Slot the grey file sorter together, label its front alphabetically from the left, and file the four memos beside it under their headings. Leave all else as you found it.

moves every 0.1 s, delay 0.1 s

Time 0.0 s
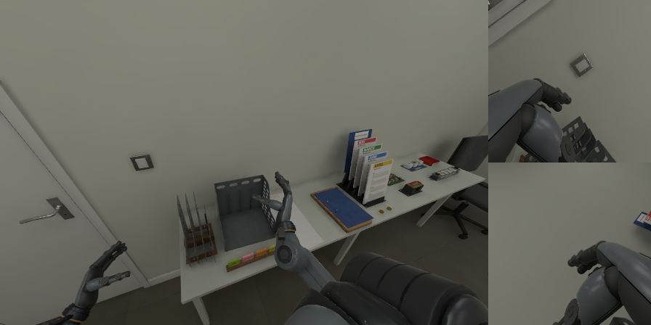C533 R521596356436484575575470558096t517487622i529606624m506607625r482607621e581614235 L396646318577489563564508424096t517513622i529394624m506393625r482393621e398604202 E461533

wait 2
Lr501511502
Lr504542495
Lr505563468
Lr503550450
Lr501522458
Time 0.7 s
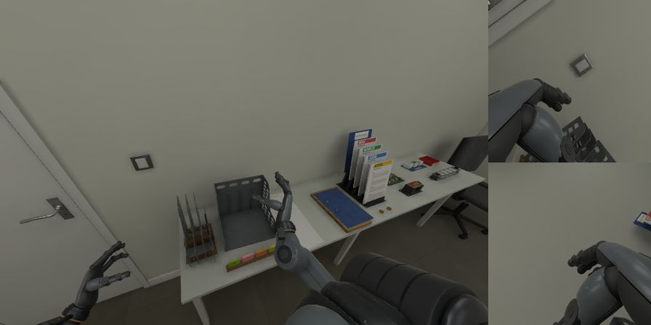C533 R521596356436484575575470558096t517487622i529606624m506607625r482607621e581614235 L396646318577489563564508424096t517513622i529394624m506393625r486439613e398604202 E461533

hold
Lr500501493
Lr500499495
L503503503498500500500t500494502i499506501m500506500
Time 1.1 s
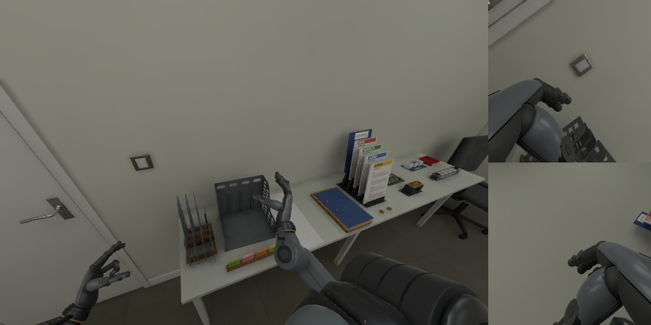C533 R521596356436484575575470558096t517487622i529606624m506607625r482607621e581614235 L396646318577489563564508424096t517513622i529394624m506393625r487461571e398604202 E461533

L507507508495500501500t500489502i499511501m500512500
L516514517489499502500t500488501i499511500m500512500
L526523527483498504500t500488500i499512500m500512500
L533528532478498506500t500490500i499512500m500512500
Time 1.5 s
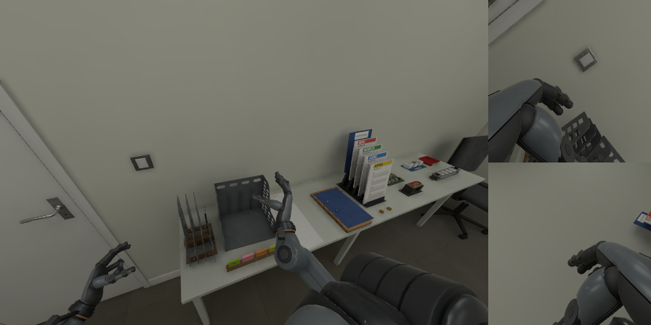C533 R521596356436484575575470558096t517487622i529606624m506607625r482607621e581614235 L399650321576495564565503424082t517503624i528405625m506404625r487460567e399605203 E461533

L536529532476498508500t500489500i499513500m500512500
L534524529476497511500t500487500i499512500m500512500
L530519524476496513500t500489500i499512500m500512500
L522512518475494515500t500490500i499512500m500512500e547535504
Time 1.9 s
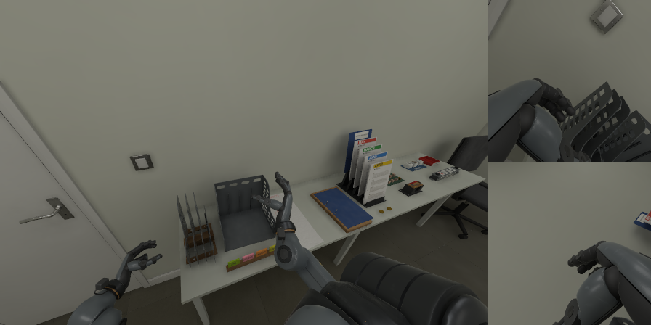C533 R521596356436484575575470558096t517487622i529606624m506607625r482607621e581614235 L414663335573525564568485428053t517489624i526421625m506419625r487460567e404610207 E461533

L513506513475491517500t500491500i500505500m500511500e548530510
L502495507476486518500t500490500i500505500m500505500e538519513
L492485501478482518500t500500499i500502500
L482474493481479517500t501492498i499508499m500505498r500500498
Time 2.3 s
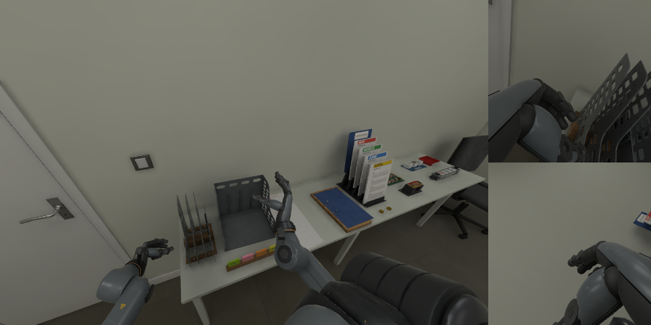C533 R521596356436484575575470558096t517487622i529606624m506607625r482607621e580614235 L419666341555562556580479444029t517477624i526431625m506432625r487460567e422621210 E461533

L475467484483477516500t500498500i500502500m500502500r500500499
L471463476485475514500t500492499i500503499m500503499
L471462471488474511500t501483495i499507497m500508497r500500498
L472463467490474508500t500499500i500501500m500501500r500500501e498497505
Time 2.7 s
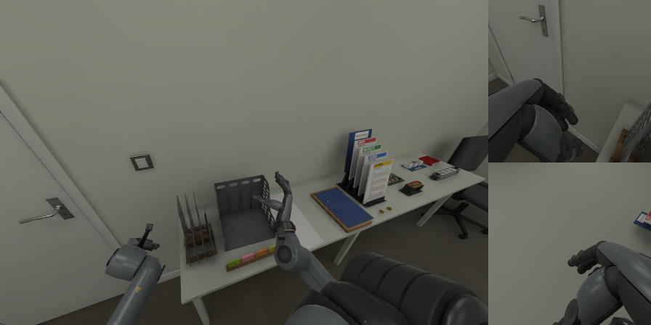C533 R521596356436484575575470558096t517487622i529606624m506607625r482607621e581614235 L408654334520585549597489479020t517472623i525436624m506435624r487460566e426622215 E461533

L474465463491475507500t499506502i500496502m500496502
L476468460493475505500t499510503
L479471457494475504500
L482472454495474503500i500499500
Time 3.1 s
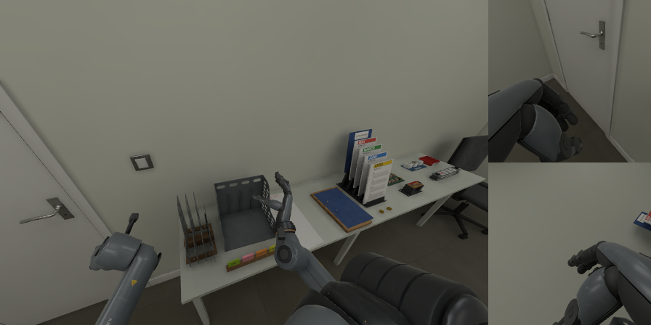C533 R521596356436484575575470558096t517487622i529606624m506607625r482607621e581614235 L396639318495591541598498517020t517471623i525435625m506434625r487460567e427622216 E461533

L484473452496474503500e500500499
L486474452497475503500e521507503
L487475451497475503500e551511512
L491482459497479502500e553508514
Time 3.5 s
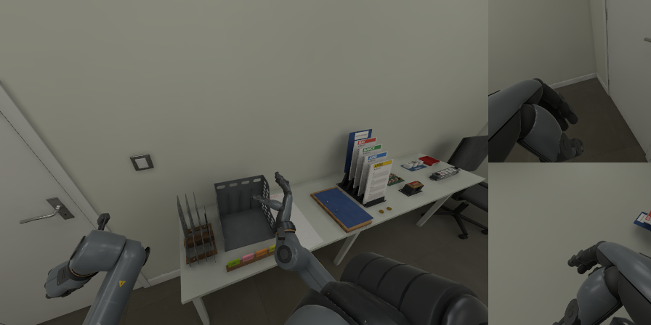C533 R521596356435484575575470558096t517487622i529606624m506607625r482607621e581614235 L389627297478592531585503552022t517472624i525434625m506434625r487460567e431624215 E461533

L495489472498485502500e534502510
L497494486499492503500e516500505
L498497495499497502500
hold
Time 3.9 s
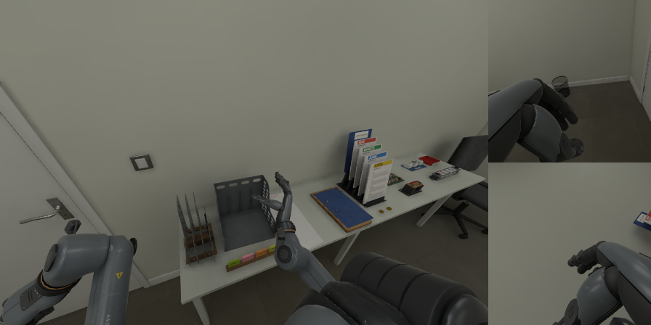C533 R521596356436484575575470558096t517487622i529606624m506607625r482607621e580614235 L385622283470593523571506570022t517472624i525434625m506434625r487460567e446626219 E461533

L499500501
hold
hold
hold
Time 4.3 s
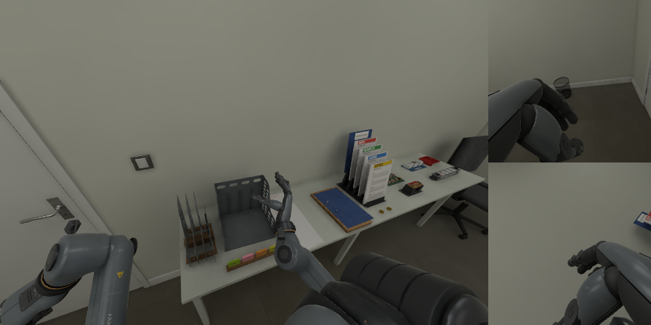C533 R521596356436484575575470558096t517487622i529606624m506607625r482607621e581614235 L385622283469593522570507571022t517472624i525434625m506434625r487460567e447626220 E461533

L500499501
hold
hold
hold
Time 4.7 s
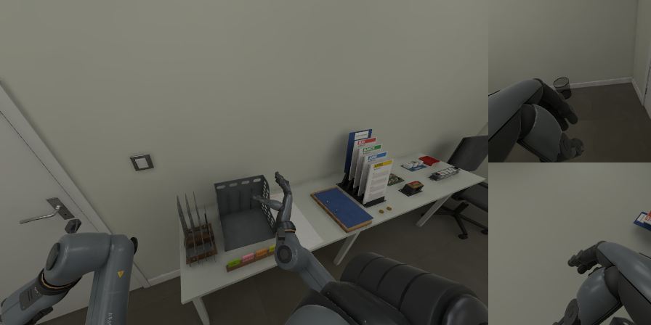C533 R521596356436484575575470558096t517487622i529606624m506607625r482607621e581614235 L385621283469593522570507571022t517472624i525434625m506434625r487460567e447626220 E461533

B499500499
B493500494
B483500485
B471501474
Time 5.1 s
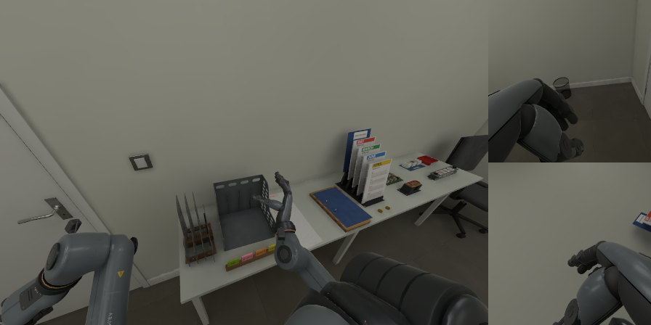C533 R521597356436484575575470559096t517487622i529606624m506607625r482607621e581614235 L386622283470593522570507571022t517472624i525434625m506434625r487460567e447625219 E461533

R505498495 L505497497 B460501464
B451502457
R505498496 B444503452
L501499499 B438503447
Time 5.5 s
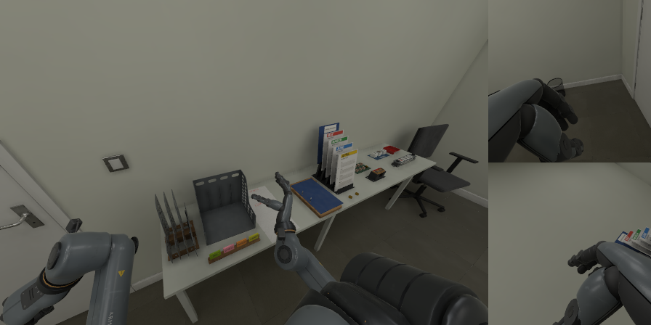C533 R521597356436484575575470558096t517487622i529606624m506607625r482607621e578614238 L386621283469593522570507571022t517472624i525434625m506434625r487460567e445626221 E461533

B435503446
B434503444
B435504444
B438503447
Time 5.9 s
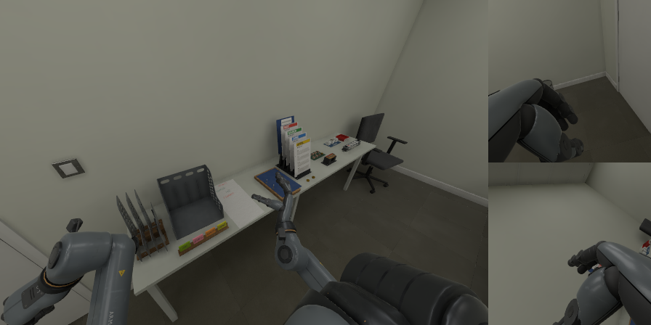C533 R521596356436484575575470558096t517487622i529606623m506607625r482607621e578614239 L386621284469593522570507571022t517472624i525434625m506434625r487460567e445625222 E461533

B444503453
B451502459
L496502501 B459502466
B469501476
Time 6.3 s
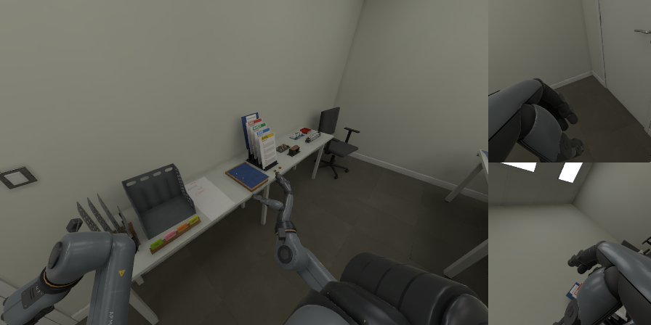C533 R521596357435483575575470558096t517487622i529606623m506607625r482607621e578614238 L385621284469592522570507571022t517472624i525434625m506434625r487460567e445626222 E461533

B481501485
R496501503 L497502501 B493501493
B504500491
B515500479
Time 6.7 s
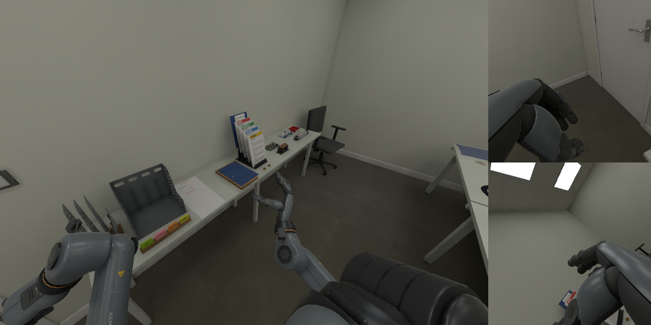C533 R521596357435483575575470558096t517487622i529606623m506607625r482607621e580614236 L385621284469592522570507571022t517472624i525434625m506434625r487460567e446626221 E461533

R498501503 L498502504 B525500462
B533499447
R502502503 L501500504 B540498435
B545497428
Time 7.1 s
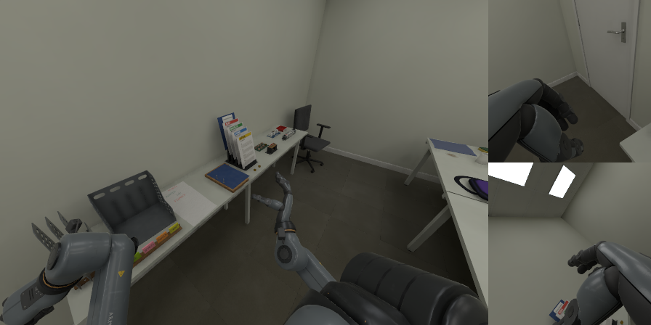C533 R521596357436484575575470558096t517487622i529606623m506607625r482607621e582614235 L386621284469593522570506571022t517472624i525434625m506434625r487460567e449626218 E461533

B549497425
R500500501 B550496424
L500500501 B549496425
B545496430
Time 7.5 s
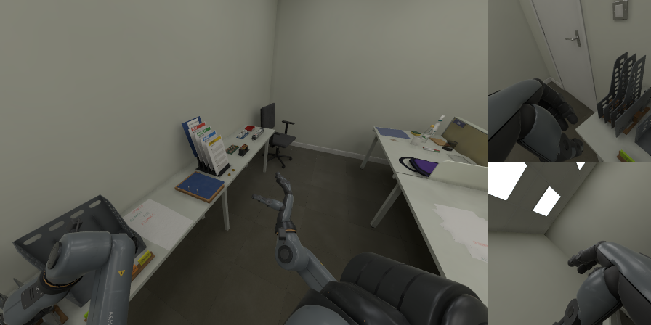C533 R522596356436484575575470558096t517487622i529606623m506607625r482607621e583614235 L386621284469593522570507571022t517472624i525434625m506434625r487460567e449626216 E461533

B540497441
B533498452
R501499497 L501499497 B525498466
L500499496 B515499479
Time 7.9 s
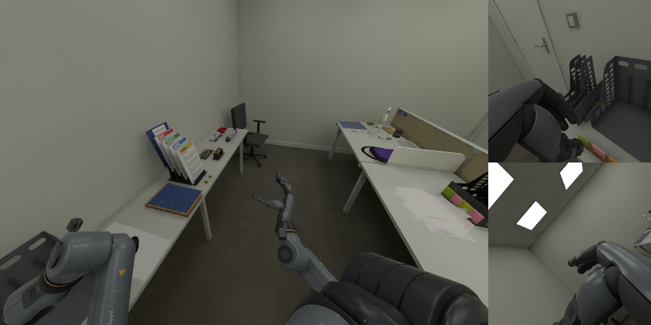C533 R522597356435484575575470559096t517487622i529606623m506607625r482607621e582614234 L386621283469593522570507571022t517472624i525434625m506434625r487460567e448625218 E461533

R499498497 B507499495
L501498495 B506499510
B513499524
B522500539
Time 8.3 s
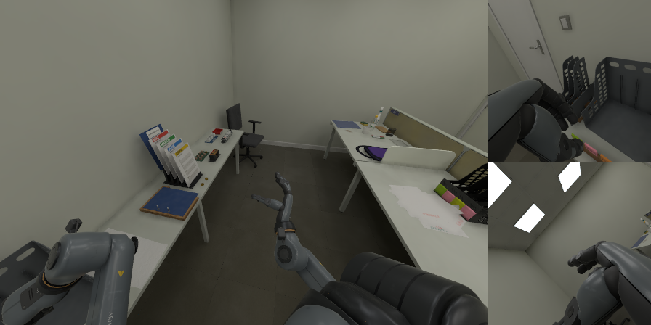C533 R521596357436483575575470558096t517487622i529606623m506607625r482607621e580614234 L385621283469592522570507571022t517472624i525434625m506434625r487460567e447626221 E461533

R495502505 L495503504 B530501552
R493502506 L494504504 B537501563
R494501503 B542502570
B545503577
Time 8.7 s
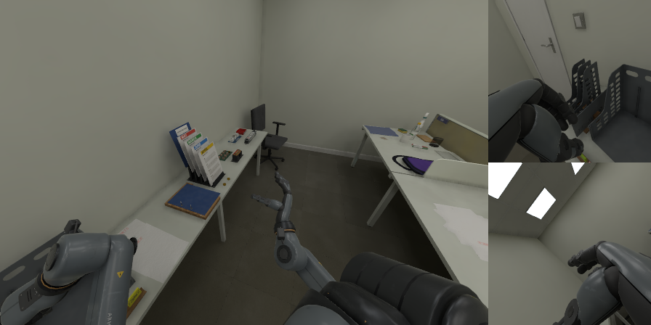C533 R521597356435484575575470559096t517487622i529606623m506607625r482607621e582614231 L385621283469593522570507571022t517472624i525434625m506434625r487460567e448626219 E461533

B546503581
L499500498 B545503579
B544503575
B541503570
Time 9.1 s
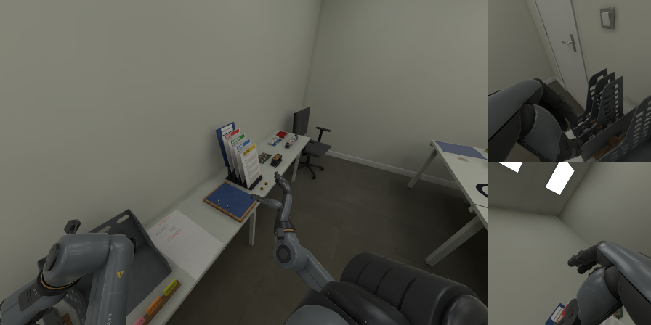C533 R521596357436484575575470558096t517487622i529606623m506607625r482607621e582614231 L385621283469593522570507571022t517472624i525434625m506434625r487460567e449626220 E461533

B536503560
B529502549
R502499496 L502498498 B521502534
R504499496 B513501519
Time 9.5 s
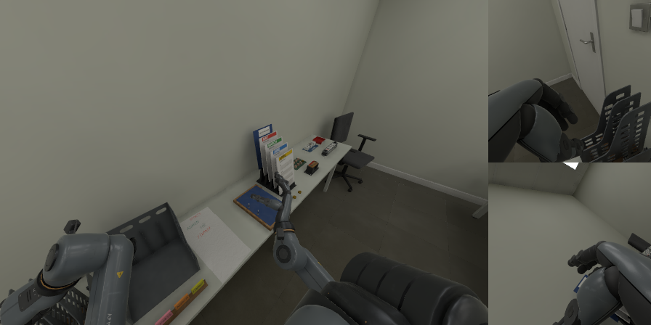C533 R521597356436484575575470558096t517487622i529606623m506607625r482607621e582614232 L386622283470593522570507571022t517472624i525434625m506434625r487460567e449626219 E461533

L504498498
R505499498 L504498500
L503499500
hold
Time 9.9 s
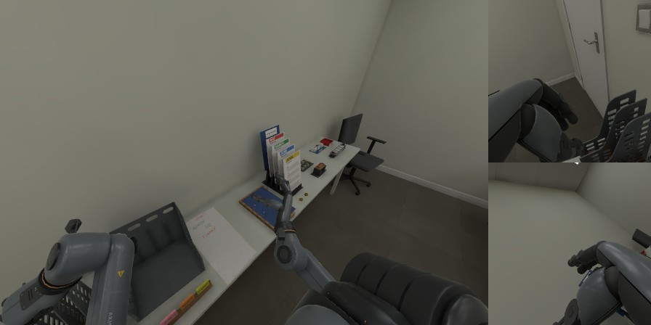C533 R521597356436484575575470558096t517487622i529606623m506607625r482607621e580614235 L386621283469593522570507571022t517472624i525434625m506434625r487460567e447626220 E461533

hold
hold
L499500500
hold
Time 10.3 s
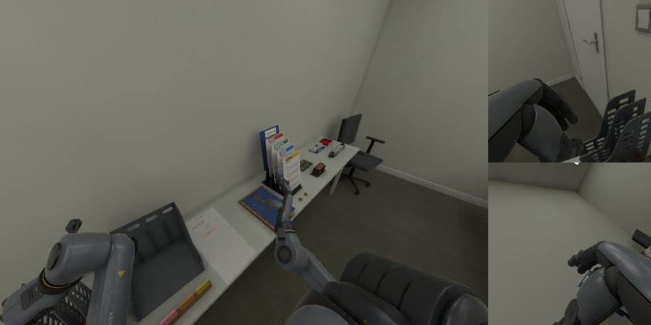C533 R521596356436484575575470558096t517487622i529606623m506607625r482607621e581614234 L386621283469593522570507571022t517472624i525434625m506434625r487460567e448626220 E461533

hold
hold
R499501500 L500501500 B500500500
R499505500e500505500 L499505500e500505500
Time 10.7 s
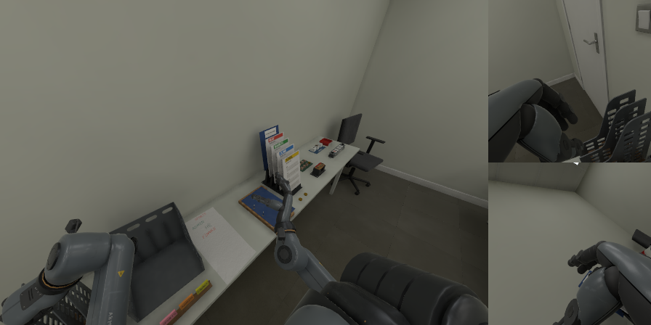C533 R521596356436484575575470558096t517487622i529606623m506607625r482607621e580614235 L385621283469593522570507571022t517472624i525434625m506434625r487460567e447626220 E461533

R500512500e500512500 L500512500e500512500
R501519500e500518500 L500519500e500519500
R501524500e501521501 L500524500e501522499
R500527500e501522501 L500527500e502523498
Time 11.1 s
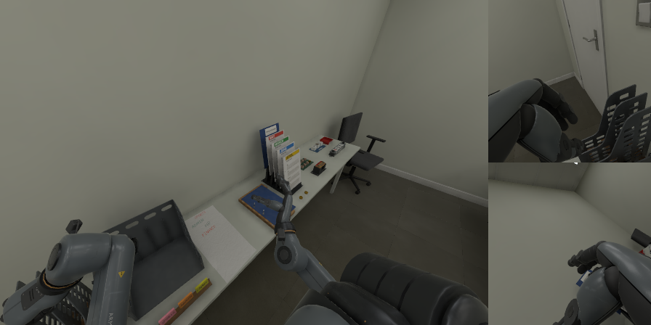C533 R521597356436484575575470558096t517487622i529606623m506607625r482607621e581613235 L385622283469593522570507571022t517472624i525434625m506434625r487460567e447625220 E461533

R499524500e501521501 L500524500e501522499
R499520500e500521500 L500521500e500521500
R500520500e500521500 L500521500e500521500
R501520500e500521500 L500520499e500521500
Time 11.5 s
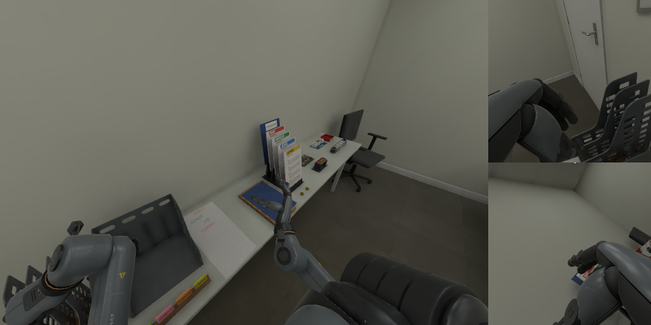C533 R521598356436484575575470558096t517487622i529606623m506607625r482607621e581613235 L385623283469593522570507571022t517472624i525434625m506434625r487460567e448625219 E461533

R500520500e500521500 L500520499e500521500
R500521500e500521500 L500520500e500521500
R500521500e500521500 L500521500e499521500
R500518500e499521499 L500518500e499520501
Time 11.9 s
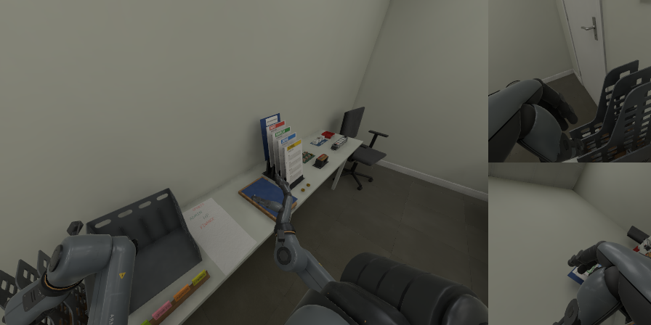C533 R521598356436484575575470558096t517487622i529606623m506607625r482607621e581613235 L385623283469593522570507571022t517472624i525434625m506434625r487460567e448625219 E461533

R500513500e498520498 L500513500e498519503
Re499512499 L500506500
hold
hold
